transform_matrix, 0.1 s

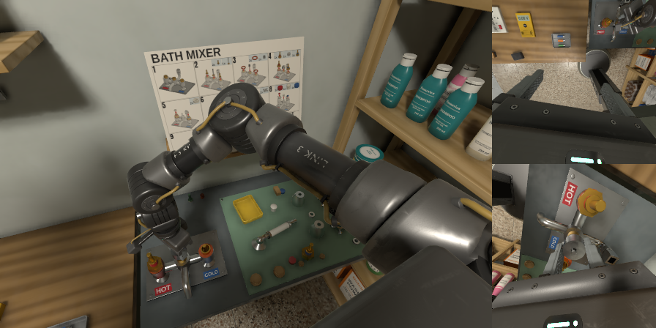R 489 -3 130, 0 0 -100, 89 45 0, 38. L 400 271 531, 0 0 -100, -39 -92 0, 110. Base. Head -27 43. Camera 124 -37 768, 65 -33 -69, -46 -89 0
right matrix: -0.450 0.893 0.003 0.489 0.893 0.450 0.000 -0.003 -0.001 0.003 -1.000 0.130; gripper: 0.038
left matrix: 0.920 -0.391 -0.001 0.400 -0.391 -0.920 -0.002 0.271 0.000 0.002 -1.000 0.531; gripper: 0.110
base: 0.000 0.000 0.000
head: -0.476 0.757

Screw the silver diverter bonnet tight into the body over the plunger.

right matrix: -0.450 0.893 0.003 0.489 0.893 0.450 0.000 -0.004 -0.001 0.003 -1.000 0.124; gripper: 0.028
head: -0.474 0.758
